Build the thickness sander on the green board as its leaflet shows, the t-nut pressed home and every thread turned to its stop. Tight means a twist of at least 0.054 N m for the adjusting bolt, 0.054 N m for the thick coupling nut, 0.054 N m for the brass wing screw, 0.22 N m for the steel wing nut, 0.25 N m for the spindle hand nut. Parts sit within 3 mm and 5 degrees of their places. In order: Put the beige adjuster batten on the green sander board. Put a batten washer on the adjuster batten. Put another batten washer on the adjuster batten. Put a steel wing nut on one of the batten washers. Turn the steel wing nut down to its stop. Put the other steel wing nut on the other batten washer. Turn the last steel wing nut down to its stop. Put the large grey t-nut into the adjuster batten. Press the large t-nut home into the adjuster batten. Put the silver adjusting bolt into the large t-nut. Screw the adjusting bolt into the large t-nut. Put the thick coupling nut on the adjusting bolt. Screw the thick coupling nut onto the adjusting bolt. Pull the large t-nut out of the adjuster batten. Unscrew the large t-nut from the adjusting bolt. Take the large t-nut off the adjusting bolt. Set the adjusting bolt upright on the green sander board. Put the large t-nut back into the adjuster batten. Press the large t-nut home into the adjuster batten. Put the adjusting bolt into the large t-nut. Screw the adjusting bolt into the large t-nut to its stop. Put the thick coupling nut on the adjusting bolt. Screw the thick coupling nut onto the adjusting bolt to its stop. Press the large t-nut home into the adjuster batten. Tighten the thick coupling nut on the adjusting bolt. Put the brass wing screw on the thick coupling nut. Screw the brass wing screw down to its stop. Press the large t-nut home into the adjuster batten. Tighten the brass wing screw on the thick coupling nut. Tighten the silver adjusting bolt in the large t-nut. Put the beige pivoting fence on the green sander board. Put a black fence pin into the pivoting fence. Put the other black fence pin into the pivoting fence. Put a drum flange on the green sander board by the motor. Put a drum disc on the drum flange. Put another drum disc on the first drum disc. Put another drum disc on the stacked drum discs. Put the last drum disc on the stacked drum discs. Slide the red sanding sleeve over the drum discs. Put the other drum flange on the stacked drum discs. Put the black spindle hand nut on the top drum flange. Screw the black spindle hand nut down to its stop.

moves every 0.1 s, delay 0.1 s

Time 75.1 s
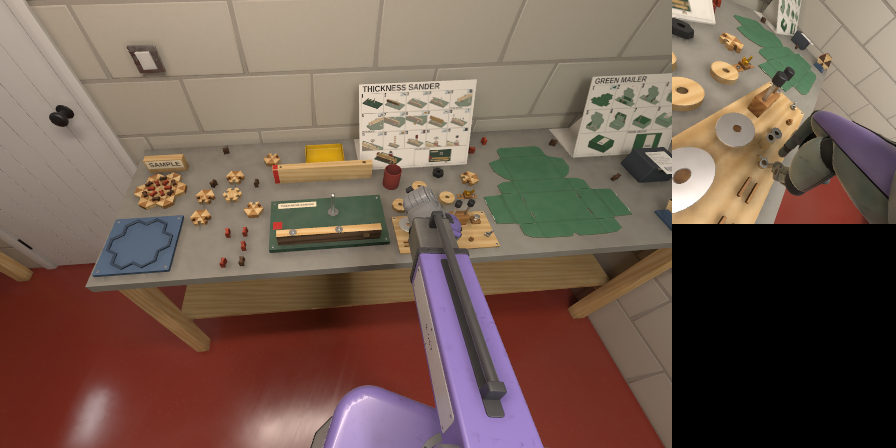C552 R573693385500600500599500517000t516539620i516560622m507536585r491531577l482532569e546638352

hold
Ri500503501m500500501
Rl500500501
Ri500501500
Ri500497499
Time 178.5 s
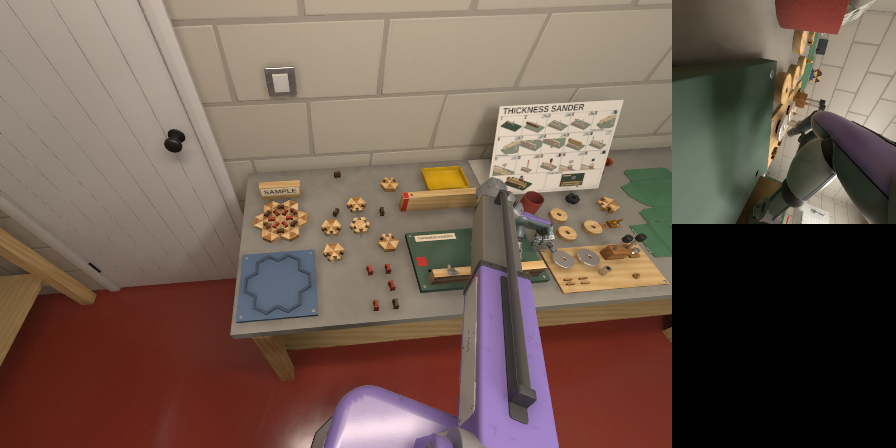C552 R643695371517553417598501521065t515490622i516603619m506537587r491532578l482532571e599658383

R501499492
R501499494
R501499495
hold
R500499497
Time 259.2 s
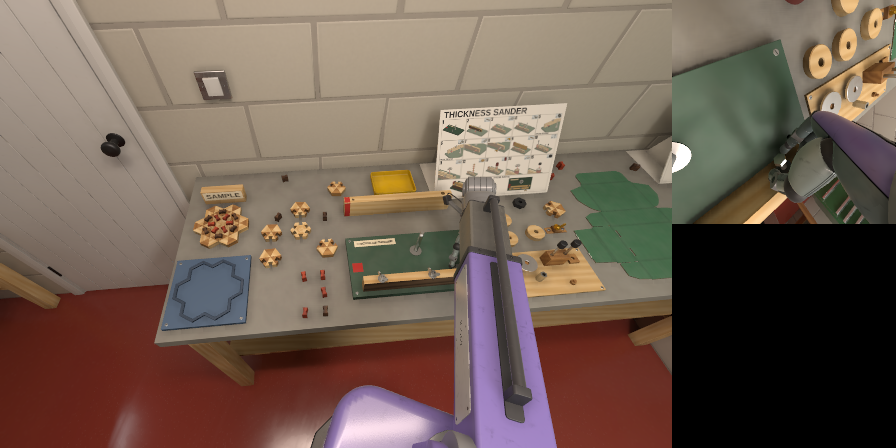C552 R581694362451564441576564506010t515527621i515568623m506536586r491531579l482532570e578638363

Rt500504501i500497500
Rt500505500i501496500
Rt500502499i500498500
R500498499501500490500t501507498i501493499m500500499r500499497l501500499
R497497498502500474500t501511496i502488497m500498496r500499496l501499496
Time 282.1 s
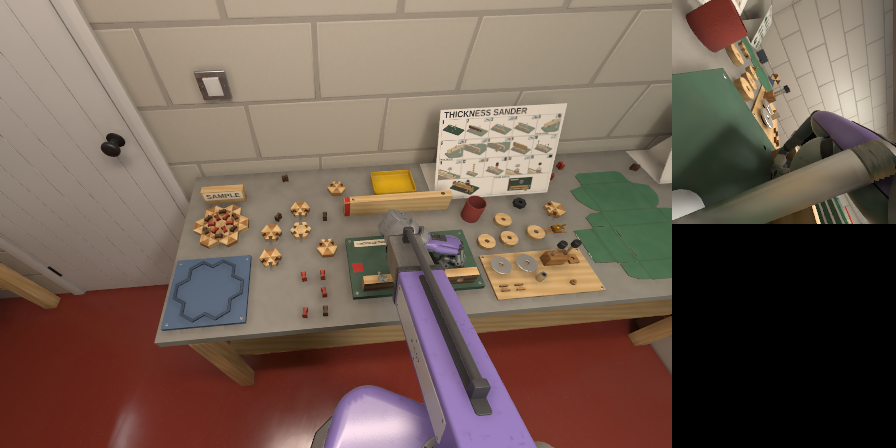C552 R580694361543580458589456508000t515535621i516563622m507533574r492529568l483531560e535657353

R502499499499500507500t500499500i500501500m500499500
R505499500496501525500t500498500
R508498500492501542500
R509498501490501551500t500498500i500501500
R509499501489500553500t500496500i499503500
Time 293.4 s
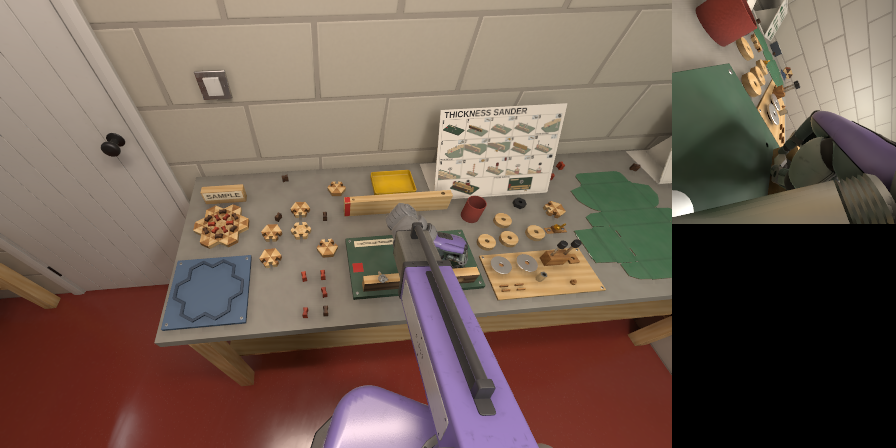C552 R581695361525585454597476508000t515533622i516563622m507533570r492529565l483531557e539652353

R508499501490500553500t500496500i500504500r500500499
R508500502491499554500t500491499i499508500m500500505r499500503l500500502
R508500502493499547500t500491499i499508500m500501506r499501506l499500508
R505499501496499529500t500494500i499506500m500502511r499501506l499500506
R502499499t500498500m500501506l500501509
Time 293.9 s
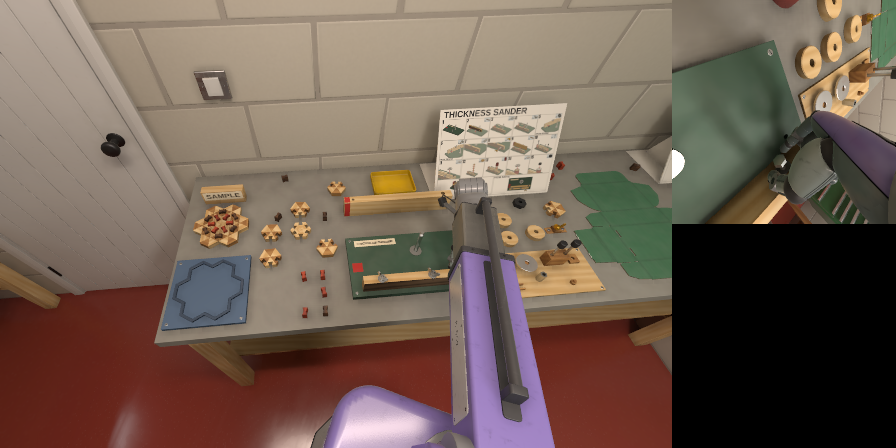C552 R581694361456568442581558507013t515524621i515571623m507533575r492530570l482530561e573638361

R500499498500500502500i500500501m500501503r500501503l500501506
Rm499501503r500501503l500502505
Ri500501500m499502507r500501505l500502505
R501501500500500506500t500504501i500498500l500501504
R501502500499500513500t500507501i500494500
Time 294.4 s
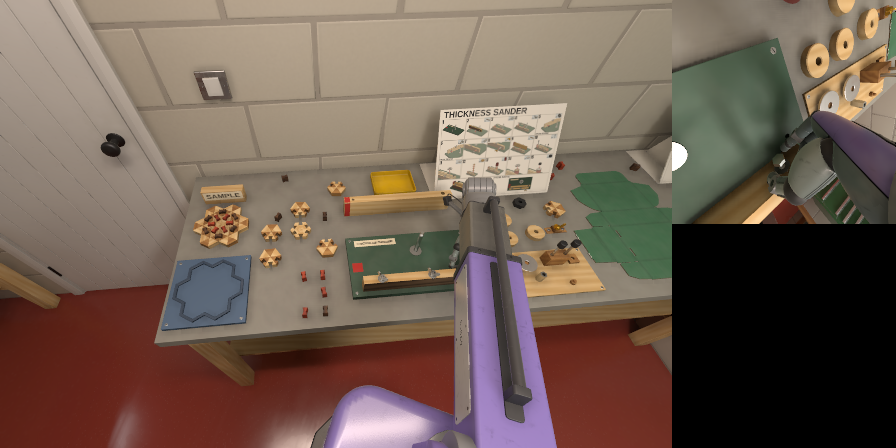C552 R582694361453566441578562507016t515523621i515573623m506535584r492531577l482532569e578638362

R501501500499500513500t500510500i500491499
R501500499t500505500i501492499
Rt500504500
Rt500503500i500499500
Rt500501499i499504500
R500499499500500499500t500504498i500499500m500500499r500499498l501500499
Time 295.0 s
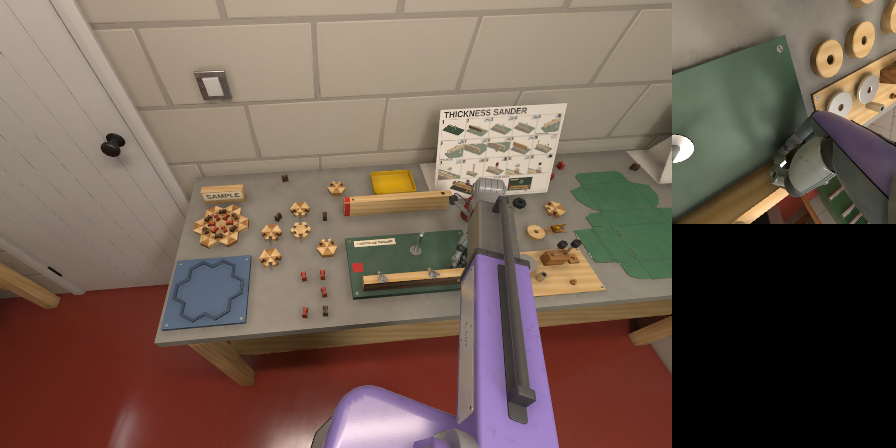C552 R581694361445559441570572506002t515532622i516564622m506536587r492531578l482532571e584639363

R499498499501500488500t501510496i501491498m501498496r500499496l502499496
R497497499502500471500t501513496i502487498
R494496498505501459500m500498496r500499496l502499496
R493497498508501456500m500498496r500499496l502499496
R493498498509501455500t502513496i502489497m500498496r500499496l501499496
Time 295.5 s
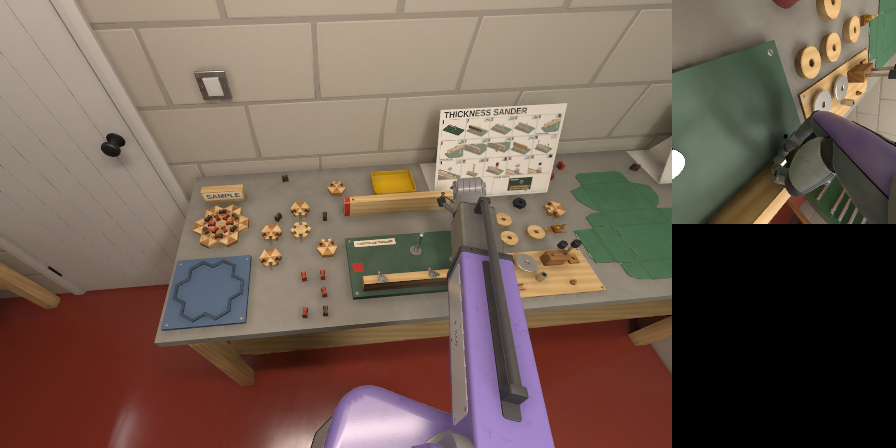C552 R581694361466575443589545507000t515535621i516562622m507534583r492530575l483531566e569638360

R493499498510500455500t502511497i501491498m500499496r500499496l501499496
R494500498510499455500t502510497i501492498m500499496r500499496l501500497
R494502498509499455500t502511496i501489497m500499496r500499496l501500497
R496502499506499467500m500499496r500499496
R498501499503499484500t502512495i502488497m500500496r500499496l500500498
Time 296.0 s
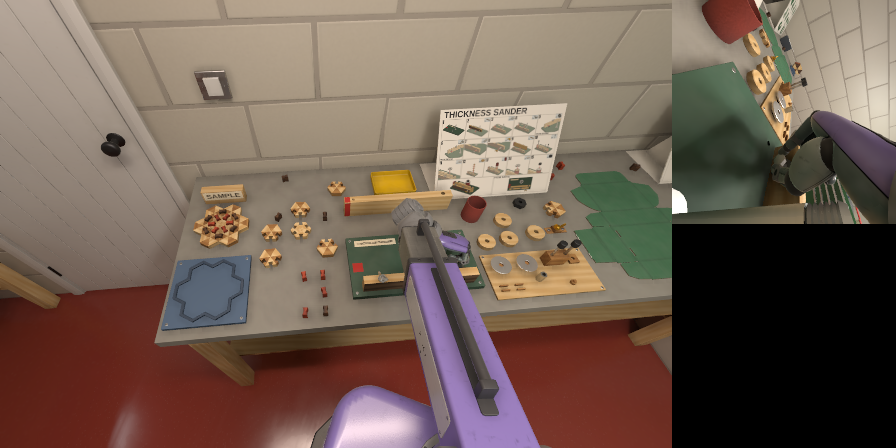C552 R580694361531584456595469508000t515535622i516562622m507532576r492529569l484530560e539651353

Rr500500496l500501499
Rm500500497l500501499
Rt502512496m500500497r500500497l500501499
Rt501508497i501492498m500500499r500500499
Rt500502500i500498500m500500501r500500501l500500501
R502499500498500506500t500499500i500501500m500500502
R505499500495501524500
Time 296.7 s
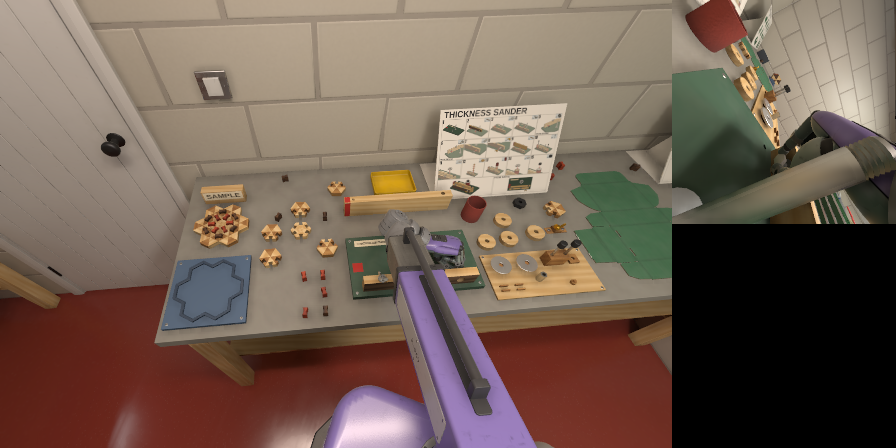C552 R580694361543580459590456508000t515535621i516563622m507532571r492528565l483531557e535656352

R508498500492502542500t500499500
R509498500490501551500t500499500i500501500
R509499501489500553500t500496500i500503500
R508500501490499554500t500491500i500508500m500501503r500500503l500500502
R508500501493499548500t500489500i499507500l500500508
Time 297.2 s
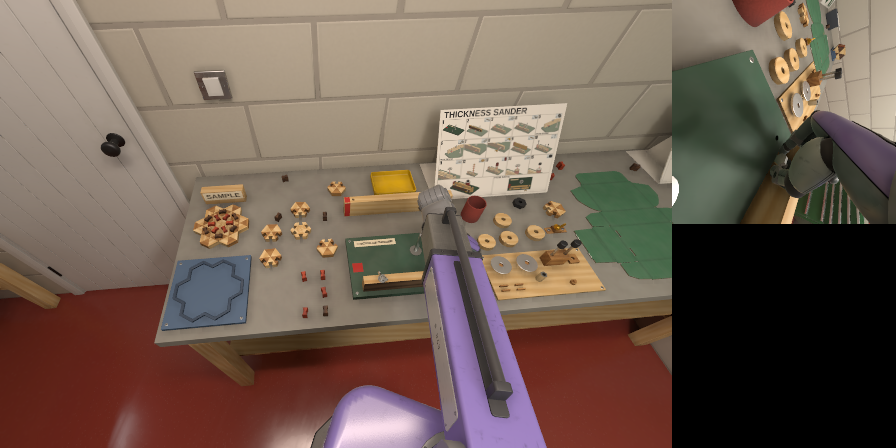C552 R581695361486583446597522508002t515532622i516566623m507532573r492528567l483531558e558640358

R505500501497499530500t500494500m500503509r499502506l500500506
R502499500i499501500m500502507r499502506l500500506
Ri500499500m500501504r499502505l500502507
Rm499501503
Rm499501503r500501503l500502504
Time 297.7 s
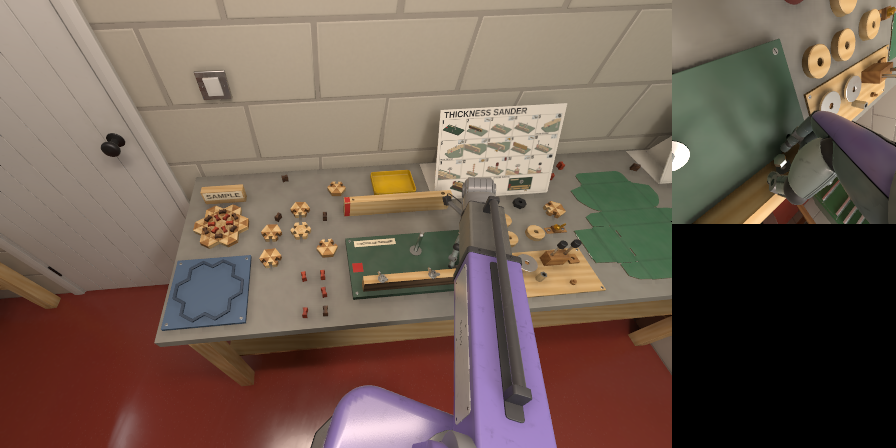C552 R581694361453566441578562507015t515523622i515572623m507534581r491530575l483531566e578638362

hold
R501500499500500502500t500502500m500502504
R502500499499500509500t500505500i500496500m500501503l500500501
R502501499499500514500t500508500i500493499
R502500499499500510500t500503500i500493499
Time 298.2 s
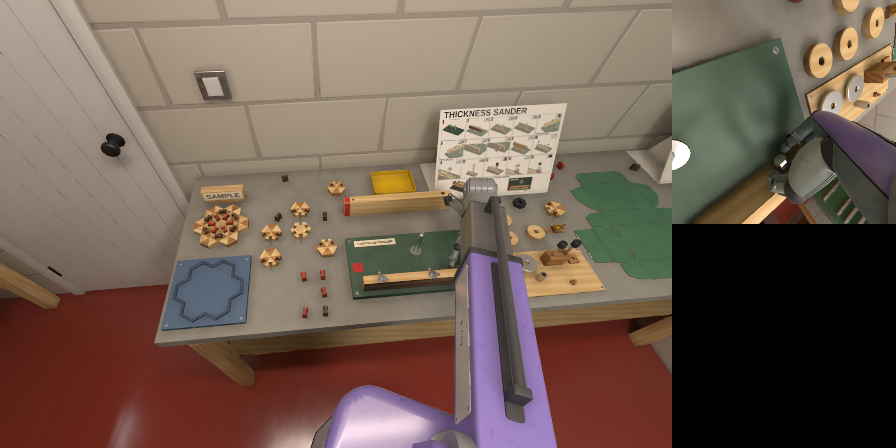C552 R581694361450564441576565507013t515525622i515571623m506536586r491531578l482532570e580638362

Rt500503499i500497500m500500499r500500499
Rt500500501i500504501m500501500
Rt500503500i500501500m500500501
Ri500497500m500500501
R500499499501501493500t500504500
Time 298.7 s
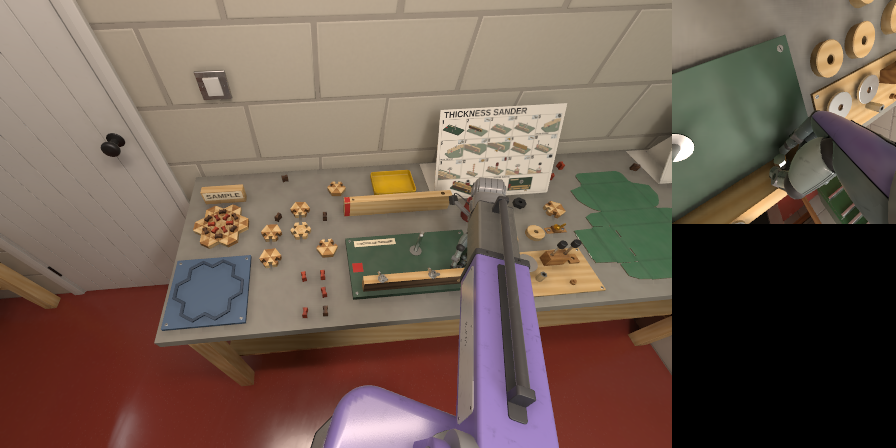C552 R581694361445559440570572506005t515531622i515567623m506537587r491531578l482532570e584639363

R497498499503501472500i500499500
R493496498505501453500i500498499
R491496497509501442500t500504499i500497500m500500499
R491498497512500440500t501508497i501492499m500499496r500499497l501500498
R491500497513499440500t502513495i502487497m500498496r500499496l502499496
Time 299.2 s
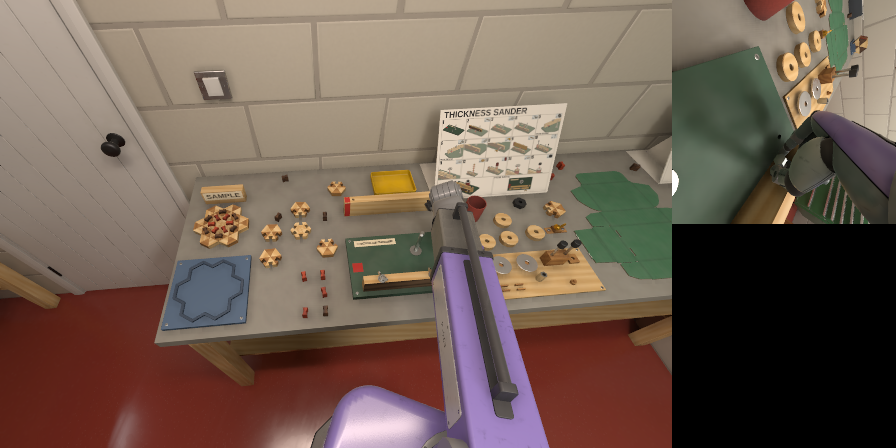C552 R581694361491585447598515508001t515533622i516563622m506536587r491531578l482532570e560639358

R492501498511498446500m500498496r500499496
R495501499507498466500t501513496i502487497m500498496r500499496l502499496
R498500500m501498496r500499496l501499496
Ri502486497m501499496r500499496l501499496
Rt502511497i502490498m500499496r500499496l501499496
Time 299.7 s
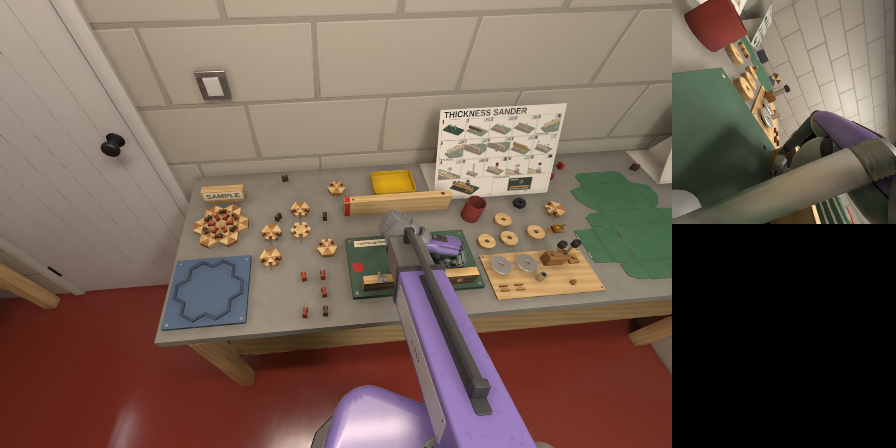C552 R580694361543580458589456508000t515534622i516561622m507533580r492530572l483530563e535657352

Rt501508498i501493499m500499496
Rt500504499i500497500m500499500r500500499l500501500
R500500500500500501500t500500499i499500500m500500503r500501502l500500502
R503499500497501515500t500499500m500501503l500500502
R506498500493501534500i500499500l500500502
R509498500490501548500t500499500i500499500
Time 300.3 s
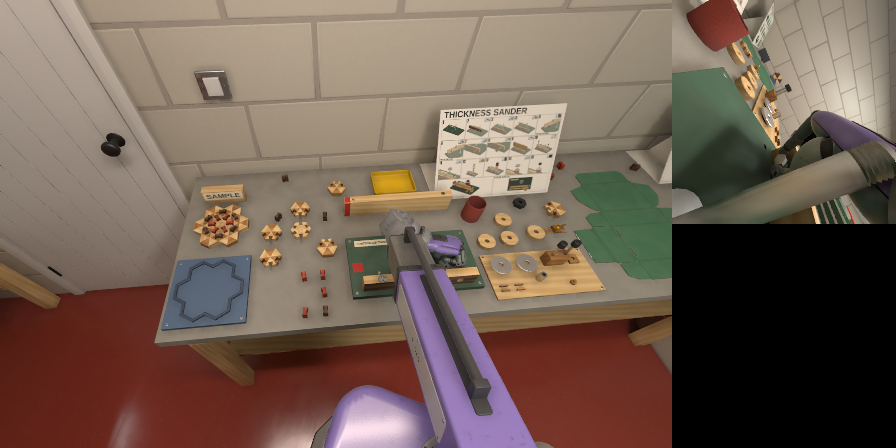C552 R580695361538582457592462508000t515534622i516564622m507533579r492530572l484530562e537655353

R509499501489500553500t500498500i500501500
R508500501490499553500t500494500i499505501m500500501r500500501l500501502
R508501501492499553500t500493500i499507501m500502504r500501503l499501504
R506500500495499539500t501495500i500504501m500501503l499501505
R504499500498500519500i500501500m500501503r499501503l499501505
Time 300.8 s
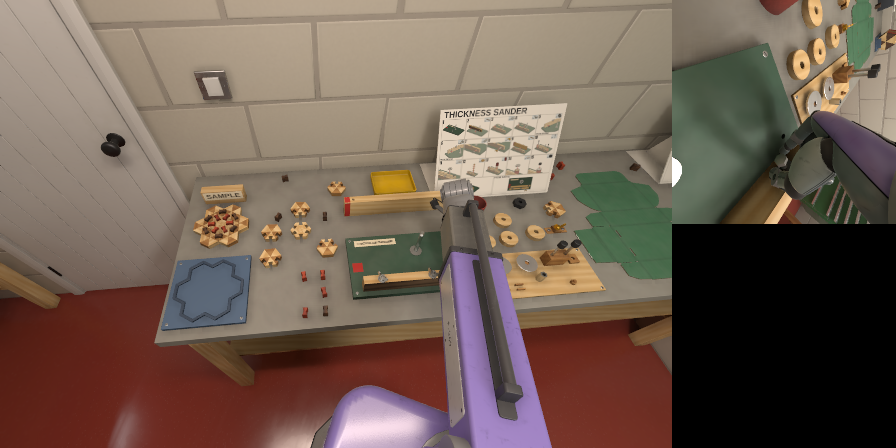C552 R581695361465574443588548507008t515528622i515568623m507534581r492530574l483531564e570638360

Rm500501503r499500502l500501502
Rr500500502l500501502
Rm499501503r500500501l500501502
Rt500501500m499501502
Rl500501502
R501500499500500506500t499505500i500496500
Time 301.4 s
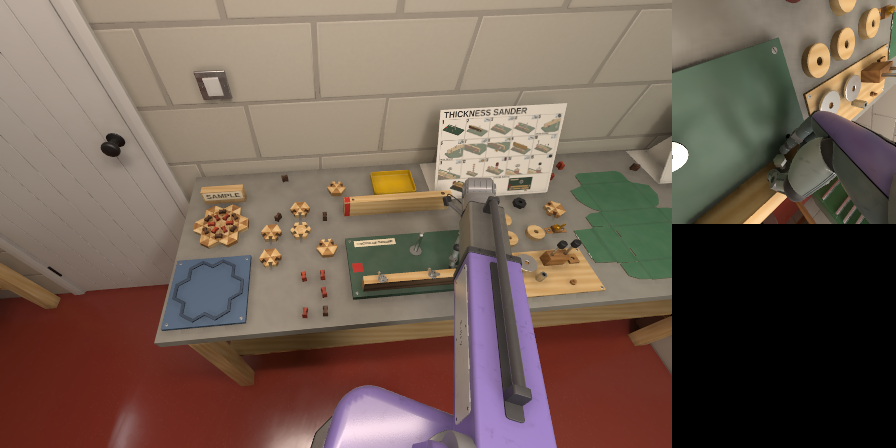C552 R581694361453566441579562507011t515526622i515569623m506536587r491531578l482532570e578638362

R502500499499500513500t499505500
R502500499499500513500t500505500i501496500
Rt500504500i500496500
Rt500504499i500496500l501500500
R500499499500500499500t501508497i501491498m501499497r500499497l501499498
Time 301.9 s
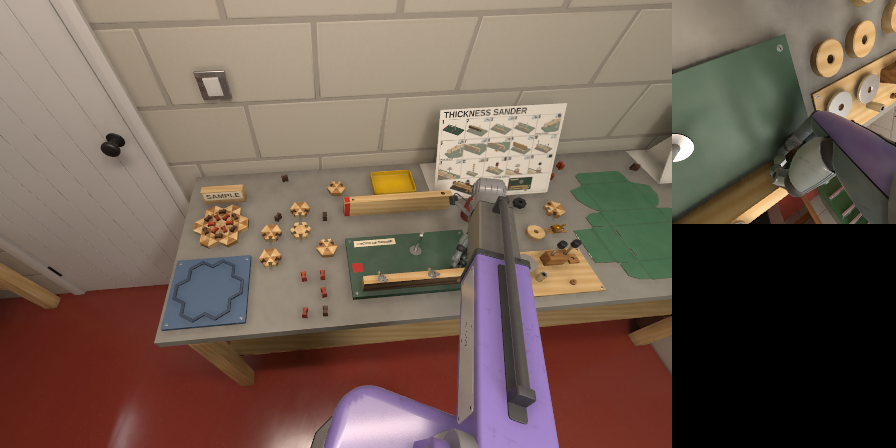C552 R581694361445558441569572506002t515533622i515564622m506536587r491531578l482533570e584639362

R499498499502500483500t501512495i502487497m501498496r500499496l501499496
R495497499504501461500t501512496i502487497m500498496r500499496l502499496
R492496498508501446500m500498496r500499496l502500496
R491497498511501441500m500498496r500499496l502500496
R491499497512500440500t502510497i501491498m500499496r500499496l501499496
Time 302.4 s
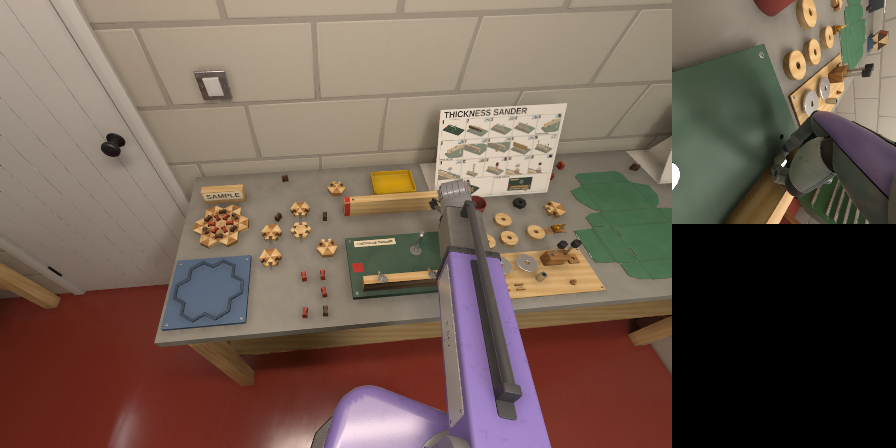C552 R581694361482582446596526508000t514534621i516561622m506534582r492530574l483531565e565639359

R491501497512499440500t502507498i501494499m500499496r500499496l500499496
R493501498509498456500t501505498i500497499m500499496r500499496l500500497
R496501500505498478500t501503499i500498500r500499496
Ri500496499m500501498r500500498l500500501
Rt501507498i501493498r500501498
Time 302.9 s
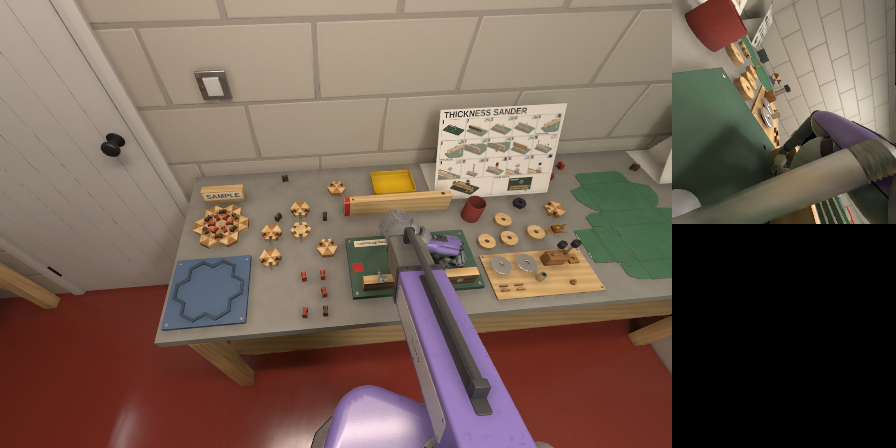C552 R580695361543580459589456508000t515534621i516563622m507532576r492528568l483531559e535656352

R501499499t502510496i502488497m500501498r500500498l501500500
Rt501507498i501492498m500500498l501500499
Rt500501500i500499500m500499500r500499500l500500499
R502499500499501507500t500499500i500501500r500500501l500500501
R504499500495501525500t500499500i500501500l500500501
R507498500492501542500t500498500i500501500m500500501
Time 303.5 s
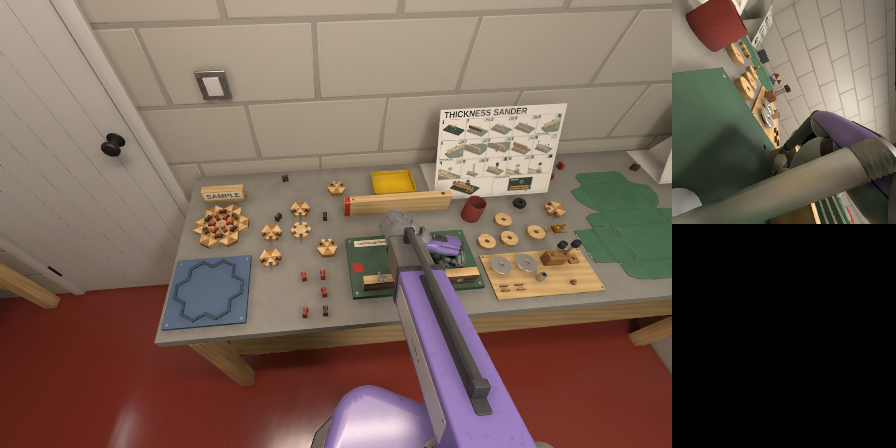C552 R580695361541581458591459508000t515534621i516564622m507533575r492528568l483531559e536656353

R509498500490501551500i500501500
R509499501489500553500t500496500i500504500
R508500502490499553500t500493500i499506500m500501503r500501503l500500503
R507500501493499547500i499505500m500502505r499502505l500501506
R505500500497499529500i500502500m500502506r499502505l500501505
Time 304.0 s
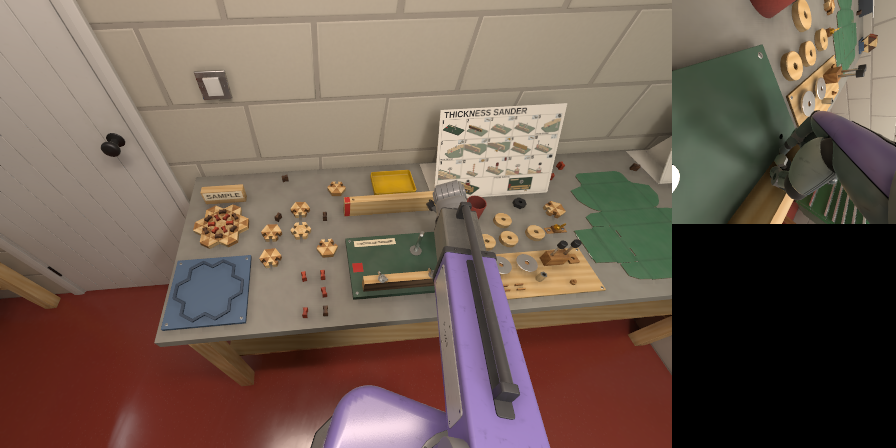C552 R581695361472578444592539507006t515529621i515568622m507533576r492529569l483531560e566639360

R503499499499500511500m500502505r499502504
Rr500501503l500500502
Rm500501503l500500502
Rm500501503r500500502l500501505
hold
Rm499501502r500500501
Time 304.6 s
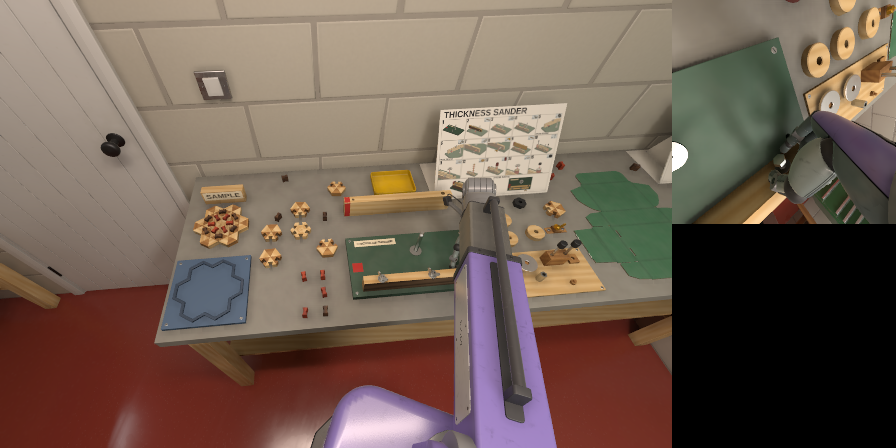C552 R581694361453566441579562506012t514525621i515570622m507536585r491531577l482531567e578638362

hold
Rm500500501
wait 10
R501500499500500508500t501502501i500502501
R502501499499500515500t501504501i500498501
R503501500499499512500i500494500
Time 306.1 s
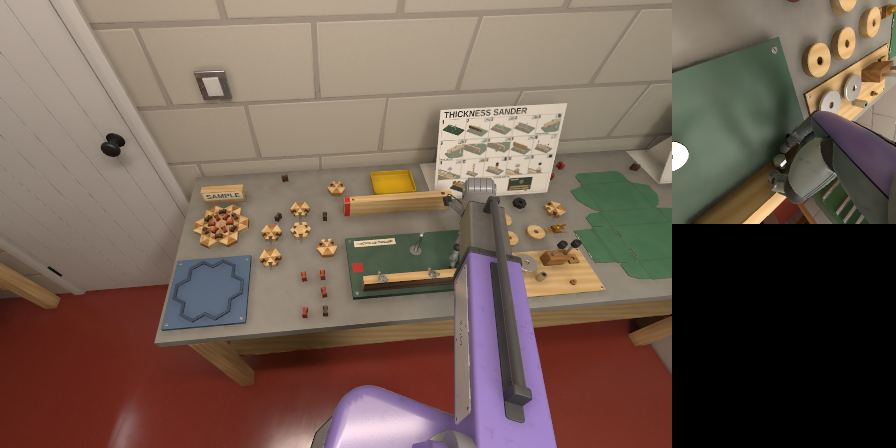C552 R581694361451565441577564506013t515526622i515571623m507536587r491532578l482532570e579638362

R501500500t500505500
Rt500505499i500494499
R499498498501501496500t500502499i500498500
R498497498503501477500t501505498i501494499m500499498r500499498l500500499
R495496498505501456500t501509497i502490498m500498496r500499496l501499497
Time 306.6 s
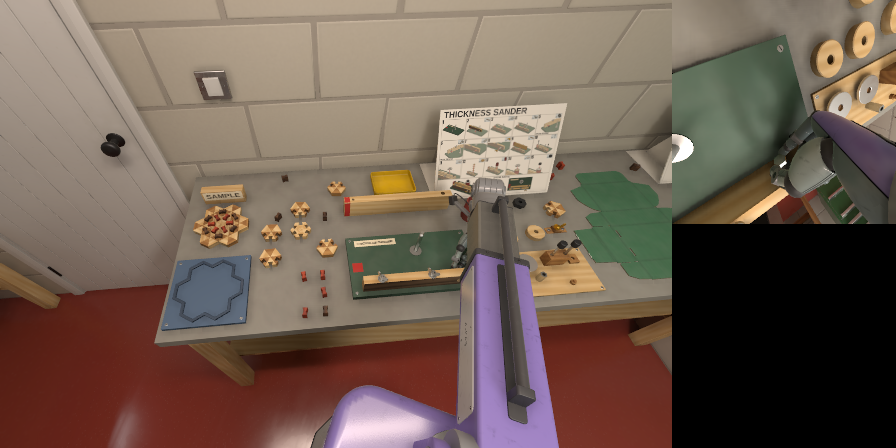C552 R581694361446560441571570506002t515532622i516564622m507536587r491532578l482532570e583639362

R491496498509501444500t501512496i502488497m500498496l501499496
R490498498512501441500m500498496r500499496l502499496
R491500497513499440500t501512497i501488497m500498496r500499496l501500496
R492501498511498444500t502511497m500499496r500499496l501500496
R494501499508498462500m500499496r500499496l501499496
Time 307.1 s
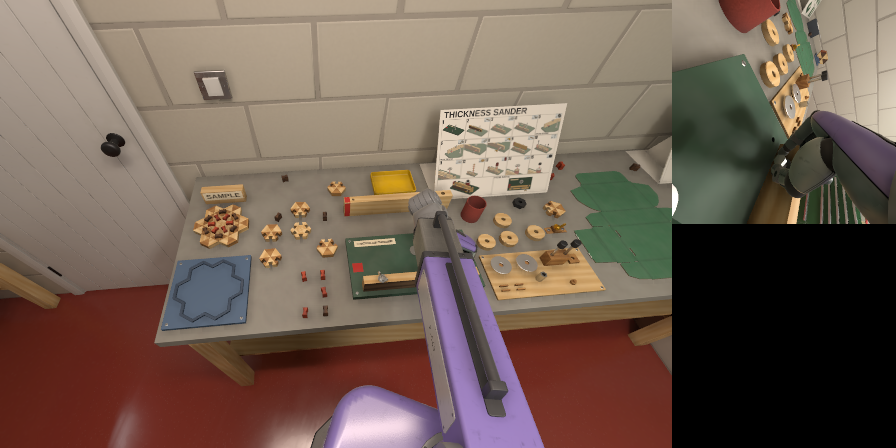C552 R581694361513587453599489508000t515534621i516561622m507533581r491530574l483531564e546646354

Rt502510496i502489497m500499496r500499496l501500496
R500500499501500496500t501507498i501492498m500499496r500499496
Rt502505499i501494499m500499496r500499496
Rt501507498i501491498m500500497r500500496l500500499
Rt501503499i501495499m500500499r500500499
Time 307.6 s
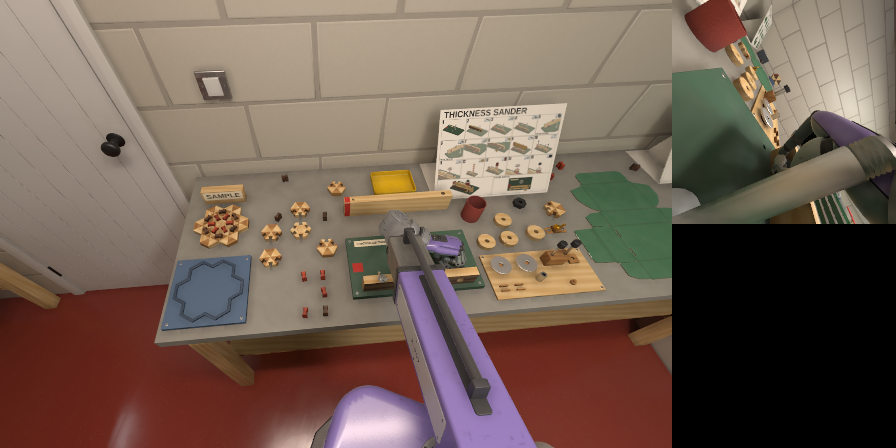C552 R580694361543580459589456508000t515535621i516562622m507532575r492529568l484531558e535657352

R501500500500500501500t500500499i500499500m500500502r500500502l500500501
R502499500498500512500t500499500i500501500r500500502
R505498500494501531500t500499500
R508498500491501546500t500499500
R509499501489500552500t500498500i500501500
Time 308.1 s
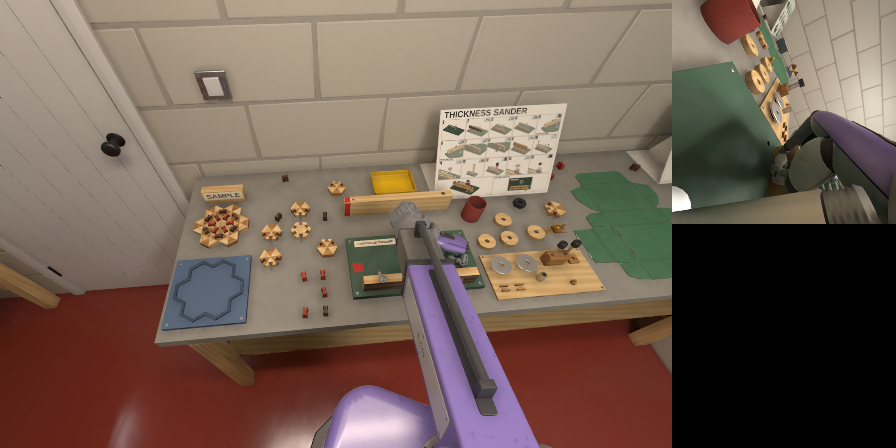C552 R580695361520586454598482509000t515533621i515565623m507532576r492529569l484531559e540651353

R509500501489499553500t500494500i500504500m500500501l500500501
R509500501491499553500t500491500i500507500m500502505r500501503l499500506
R507500501494499542500m500502506l499500505
R504499500497500523500t500496500i499503500m500502506r500501503
Ri499500500m500503506r500501503l499501507
